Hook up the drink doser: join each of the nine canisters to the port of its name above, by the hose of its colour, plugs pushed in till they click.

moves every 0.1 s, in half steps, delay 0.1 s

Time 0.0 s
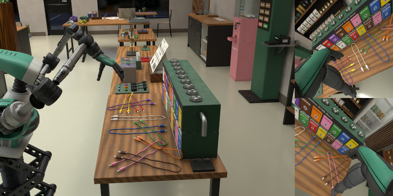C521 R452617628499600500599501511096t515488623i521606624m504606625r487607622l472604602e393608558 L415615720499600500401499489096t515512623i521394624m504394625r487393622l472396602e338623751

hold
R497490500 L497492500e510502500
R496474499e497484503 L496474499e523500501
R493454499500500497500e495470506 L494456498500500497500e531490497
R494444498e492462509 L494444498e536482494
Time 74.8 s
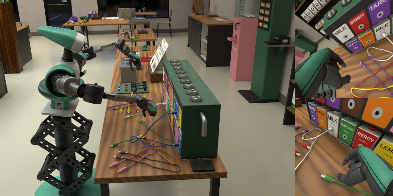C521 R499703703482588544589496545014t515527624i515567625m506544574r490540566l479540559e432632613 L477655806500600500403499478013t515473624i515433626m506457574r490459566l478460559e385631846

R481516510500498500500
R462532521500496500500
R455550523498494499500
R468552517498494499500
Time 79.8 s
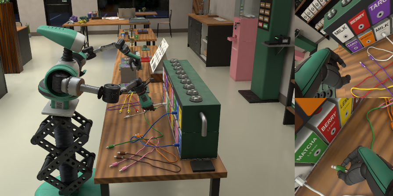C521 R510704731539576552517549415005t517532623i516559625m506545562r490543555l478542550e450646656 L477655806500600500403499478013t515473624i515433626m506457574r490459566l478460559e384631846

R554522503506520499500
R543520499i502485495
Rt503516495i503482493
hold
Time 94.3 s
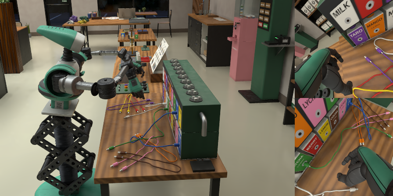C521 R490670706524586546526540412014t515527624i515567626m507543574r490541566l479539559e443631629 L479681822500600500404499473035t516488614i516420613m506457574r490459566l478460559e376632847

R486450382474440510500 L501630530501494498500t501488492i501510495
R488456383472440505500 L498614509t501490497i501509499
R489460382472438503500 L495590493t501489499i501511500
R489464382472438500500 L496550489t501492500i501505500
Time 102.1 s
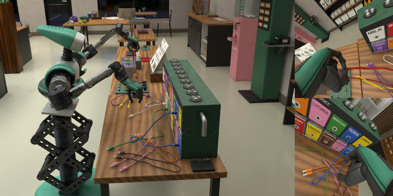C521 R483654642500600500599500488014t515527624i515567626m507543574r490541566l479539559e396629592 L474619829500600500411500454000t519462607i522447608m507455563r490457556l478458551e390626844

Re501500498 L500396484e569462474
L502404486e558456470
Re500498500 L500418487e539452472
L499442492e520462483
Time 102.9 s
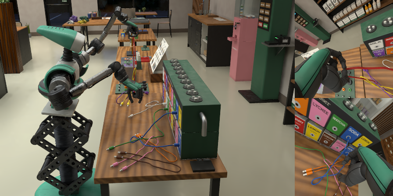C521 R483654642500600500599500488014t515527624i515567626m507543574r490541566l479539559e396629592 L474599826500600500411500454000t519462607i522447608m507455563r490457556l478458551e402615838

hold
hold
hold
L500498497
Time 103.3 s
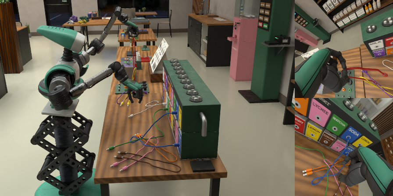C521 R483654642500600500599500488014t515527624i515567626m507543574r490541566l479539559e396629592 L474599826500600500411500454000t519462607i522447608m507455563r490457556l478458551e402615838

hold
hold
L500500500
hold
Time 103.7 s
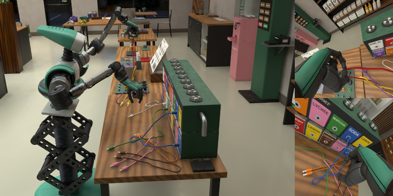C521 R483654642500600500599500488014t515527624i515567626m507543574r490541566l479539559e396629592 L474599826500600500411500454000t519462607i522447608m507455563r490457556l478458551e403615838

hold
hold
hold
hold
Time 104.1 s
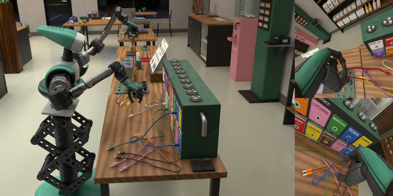C521 R483654642500600500599500488014t515527624i515567626m507543574r490541566l479539559e396629592 L474599826500600500411500454000t519462607i522447608m507455563r490457556l478458551e403615838

hold
hold
hold
hold
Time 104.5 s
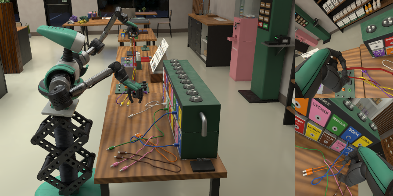C521 R483654642500600500599500488014t515527624i515567626m507543574r490541566l479539559e396629592 L474599826500600500411500454000t519462607i522447608m507455563r490457556l478458551e403615838

hold
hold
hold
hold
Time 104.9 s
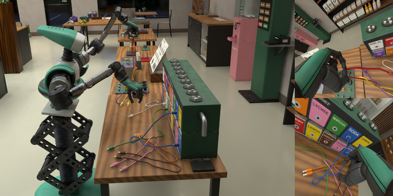C521 R483654642500600500599500488014t515527624i515567626m507543574r490541566l479539559e396629592 L474599826500600500411500454000t519462607i522447608m507455563r490457556l478458551e403615838

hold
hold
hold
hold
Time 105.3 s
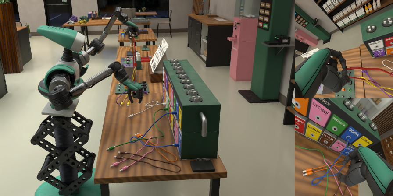C521 R483654642500600500599500488014t515527624i515567626m507543574r490541566l479539559e396629592 L474599826500600500411500454000t519462607i522447608m507455563r490457556l478458551e403615838

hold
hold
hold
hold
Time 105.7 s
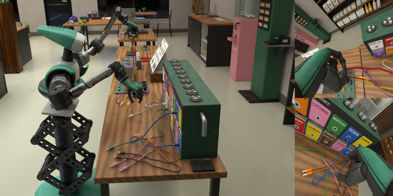C521 R483654642500600500599500488014t515527624i515567626m507543574r490541566l479539559e396629592 L474599826500600500411500454000t519462607i522447608m507455563r490457556l478458551e403615838

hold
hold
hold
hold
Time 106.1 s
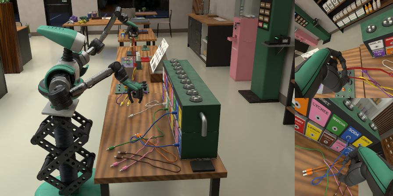C521 R483654642500600500599500488014t515527624i515567626m507543574r490541566l479539559e396629592 L474599826500600500411500454000t519462607i522447608m507455563r490457556l478458551e403615838

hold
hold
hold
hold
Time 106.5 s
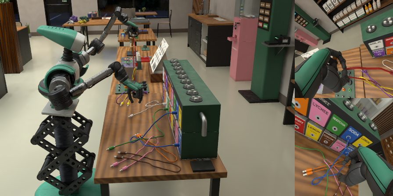C521 R483654642500600500599500488014t515527624i515567626m507543574r490541566l479539559e396629592 L474599826500600500411500454000t519462607i522447608m507455563r490457556l478458551e403615838

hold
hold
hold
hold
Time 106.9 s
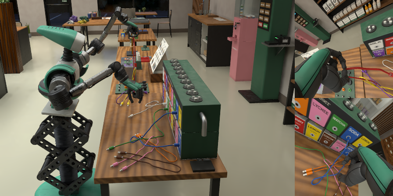C521 R483654642500600500599500488014t515527624i515567626m507543574r490541566l479539559e396629592 L474599826500600500411500454000t519462607i522447608m507455563r490457556l478458551e403615838

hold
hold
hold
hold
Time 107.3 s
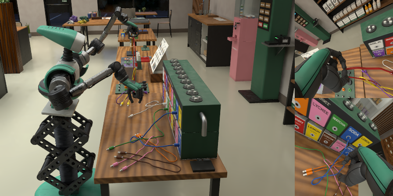C521 R483654642500600500599500488014t515527624i515567626m507543574r490541566l479539559e396629592 L474599826500600500411500454000t519462607i522447608m507455563r490457556l478458551e403615838

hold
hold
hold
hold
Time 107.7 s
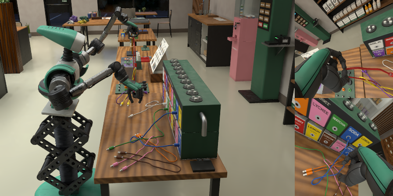C521 R483654642500600500599500488014t515527624i515567626m507543574r490541566l479539559e396629592 L474599826500600500411500454000t519462607i522447608m507455563r490457556l478458551e403615838

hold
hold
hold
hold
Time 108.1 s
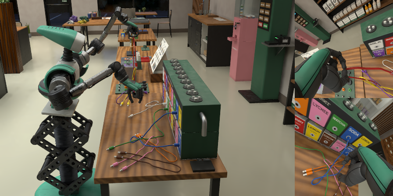C521 R483654642500600500599500488014t515527624i515567626m507543574r490541566l479539559e396629592 L474599826500600500411500454000t519462607i522447608m507455563r490457556l478458551e403615838

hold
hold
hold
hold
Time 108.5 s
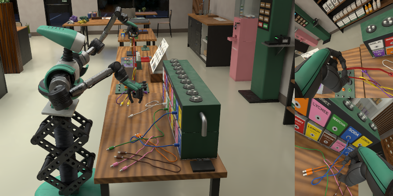C521 R483654642500600500599500488014t515527624i515567626m507543574r490541566l479539559e396629592 L474599826500600500411500454000t519462607i522447608m507455563r490457556l478458551e403615838

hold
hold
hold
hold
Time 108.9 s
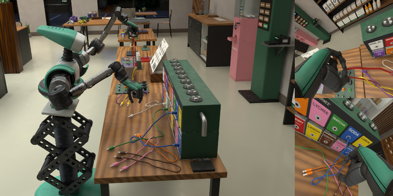C521 R483654642500600500599500488014t515527624i515567626m507543574r490541566l479539559e396629592 L474599826500600500411500454000t519462607i522447608m507455563r490457556l478458551e403615838

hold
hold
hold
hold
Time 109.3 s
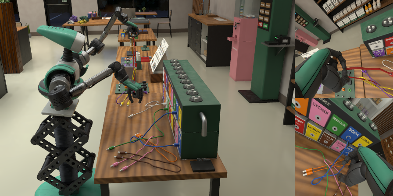C521 R483654642500600500599500488014t515527624i515567626m507543574r490541566l479539559e396629592 L474599826500600500411500454000t519462607i522447608m507455563r490457556l478458551e403615838

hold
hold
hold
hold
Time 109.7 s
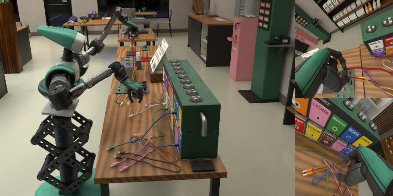C521 R483654642500600500599500488014t515527624i515567626m507543574r490541566l479539559e396629592 L474599826500600500411500454000t519462607i522447608m507455563r490457556l478458551e403615838

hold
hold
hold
L499506476500504500500e493498502
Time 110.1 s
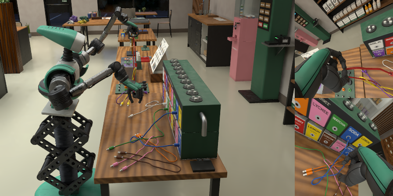C521 R483654642500600500599500488014t515527624i515567626m507543574r490541566l479539559e396629592 L474600826500600500411500454000t519462607i522447608m507455563r490457556l478458551e403615838

L500516450500508500500e493496502
L497526425500514500500e496500502
L493528411500516500500
L488526402500520500500
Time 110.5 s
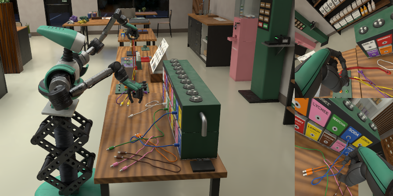C521 R483654642500600500599500488014t515527624i515567626m507543574r490541566l479539559e396629592 L473604813500600500408500461000t519462607i522447608m507455563r490457556l478458551e402615838

L481518398499520502500e507492495
L468510398499520502500e502482494
L458502400500520500500e498474493
L451498405500520500500e502476491
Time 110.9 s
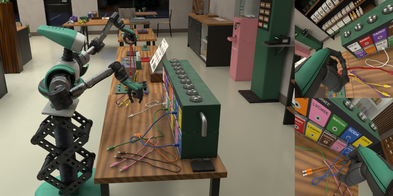C521 R483654642500600500599500488014t515527624i515567626m507543574r490541566l479539559e396629592 L468607792500600500403500474000t519462607i522447608m507455563r490457556l478458551e403612837

L449496414499518502500e499474492
L452498429497516500500e495476493
L461500444497512500500e497482495
L476498467500508500500
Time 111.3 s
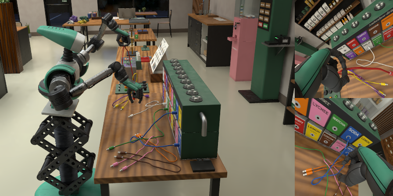C521 R483654642500600500599500488014t515527624i515567626m507543574r490541566l479539559e396629592 L458607777500600500401500485000t519462607i522447608m507455563r490457556l478458551e402608836

hold
hold
hold
hold
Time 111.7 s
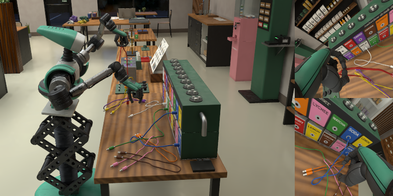C521 R483654642500600500599500488014t515527624i515567626m507543574r490541566l479539559e396629592 L457607776500600500401500487000t519462607i522447608m507455563r490457556l478458551e403607835

hold
L499498502
L499498502
hold
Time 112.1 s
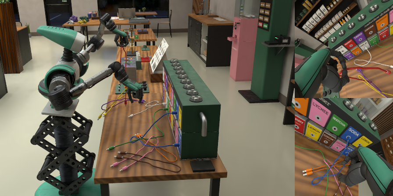C521 R483654642500600500599500488014t515527624i515567626m507543574r490541566l479539559e396629592 L457607776500600500401500487000t519462607i522447608m507455563r490457556l478458551e403607835

hold
hold
hold
hold
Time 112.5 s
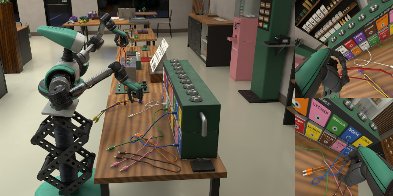C521 R483654642500600500599500488014t515527624i515567626m507543574r490541566l479539559e396629592 L457607776500600500401500487000t519462607i522447608m507455563r490457556l478458551e403607835

hold
hold
hold
hold
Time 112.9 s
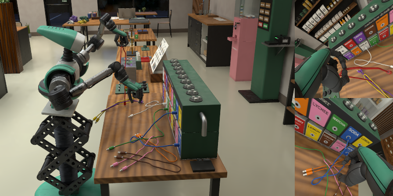C521 R483654642500600500599500488014t515527624i515567626m507543574r490541566l479539559e396629592 L457607776500600500401500487000t519462607i522447608m507455563r490457556l478458551e403607835

hold
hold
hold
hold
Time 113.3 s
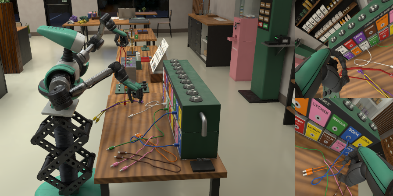C521 R483654642500600500599500488014t515527624i515567626m507543574r490541566l479539559e396629592 L457607776500600500401500487000t519462607i522447608m507455563r490457556l478458551e403607835

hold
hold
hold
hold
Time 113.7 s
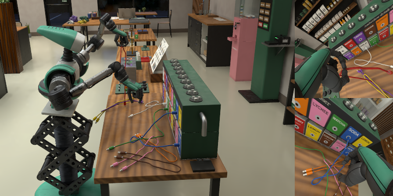C521 R483654642500600500599500488014t515527624i515567626m507543574r490541566l479539559e396629592 L457607776500600500401500487000t519462607i522447608m507455563r490457556l478458551e403607835

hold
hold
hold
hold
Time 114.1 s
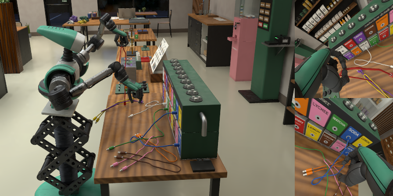C521 R483654642500600500599500488014t515527624i515567626m507543574r490541566l479539559e396629592 L457607776500600500401500487000t519462607i522447608m507455563r490457556l478458551e403607835

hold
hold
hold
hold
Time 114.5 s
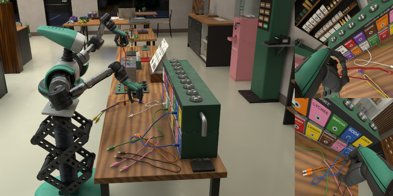C521 R483654642500600500599500488014t515527624i515567626m507543574r490541566l479539559e396629592 L457607776500600500401500487000t519462607i522447608m507455563r490457556l478458551e403607835

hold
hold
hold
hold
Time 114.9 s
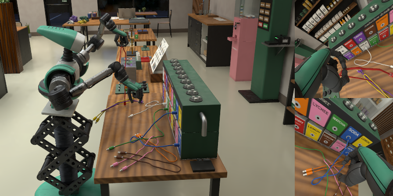C521 R483654642500600500599500488014t515527624i515567626m507543574r490541566l479539559e396629592 L457607776500600500401500487000t519462607i522447608m507455563r490457556l478458551e403607835

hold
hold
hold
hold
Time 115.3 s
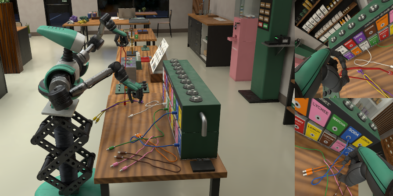C521 R483654642500600500599500488014t515527624i515567626m507543574r490541566l479539559e396629592 L457607776500600500401500487000t519462607i522447608m507455563r490457556l478458551e403607835

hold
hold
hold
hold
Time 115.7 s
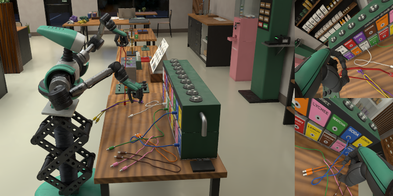C521 R483654642500600500599500488014t515527624i515567626m507543574r490541566l479539559e396629592 L457607776500600500401500487000t519462607i522447608m507455563r490457556l478458551e403607835

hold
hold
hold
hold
